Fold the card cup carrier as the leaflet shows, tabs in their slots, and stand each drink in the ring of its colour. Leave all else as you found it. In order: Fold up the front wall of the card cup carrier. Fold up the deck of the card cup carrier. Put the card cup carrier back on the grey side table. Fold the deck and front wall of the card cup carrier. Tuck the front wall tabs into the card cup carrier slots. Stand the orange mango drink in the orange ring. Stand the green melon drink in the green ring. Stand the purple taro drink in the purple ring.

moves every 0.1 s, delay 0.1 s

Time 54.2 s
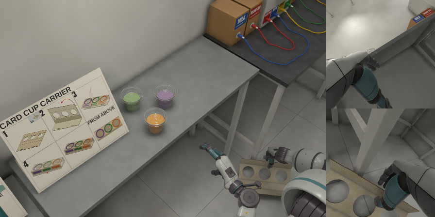C550 R676971536499600490514510599037t522529653i530587654m506587654e734846444 L556824451450557565534582454119t522514652i530370653m506369654e559825292

hold
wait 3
Rt500503500i500497500m500497500
Rt500504500i500496500m500495500
Rt500504500i500496500
Rt500504500i500496500m500495500
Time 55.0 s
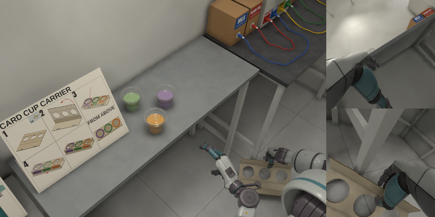C550 R676971537499600491514509599029t522533653i530583654m506582654e734846444 L556824451450557565534582454119t522514652i530370653m506369654e559825292

Rt500503500i500496500m500495500
Rt499503500i500496500m500495500
Rt499503500i500496500m500495500
Rt500504500i500496500m500495500
Rt500504500i500496500m500495500
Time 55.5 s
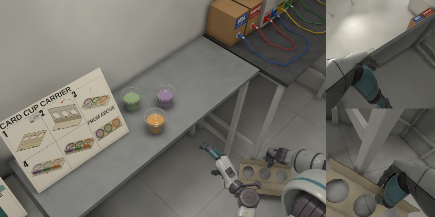C550 R676971536499600491514509599019t521537653i530578654m506575654e734846444 L556824451450557565534582454119t522514652i530370653m506369654e559825292

Rt500504500i500495500m500495500
Rt500504500i500495500m500495500
Rt500504500i500495500m500495500
Rt500504500i500495500m500495500
Rt500504500i500495500m500495500
